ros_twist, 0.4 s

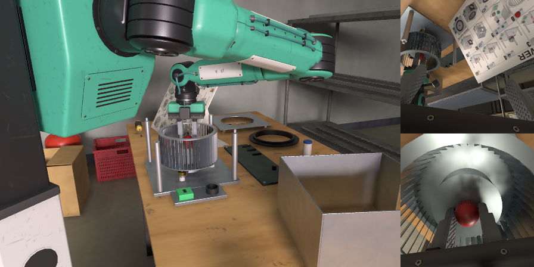R 420 -19 118, 1 0 -100, 47 -88 1, 31. L 575 337 384, 14 -59 -79, 99 1 16, 110. Base. Camera -330 -602 439, 78 55 -30, 57 -82 -3

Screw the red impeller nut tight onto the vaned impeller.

right_twist: {linear: {x: -0.001, y: 0.000, z: -0.001}, angular: {x: 0.03, y: 0.01, z: -2.04}}
right_gripper: {position: 0.023}
left_twist: {linear: {x: 0.000, y: 0.000, z: 0.000}, angular: {x: 0.00, y: 0.00, z: 0.00}}
left_gripper: {position: 0.110}
cmd_vel: {linear: {x: 0.000, y: 0.000}, angular: {z: 0.000}}
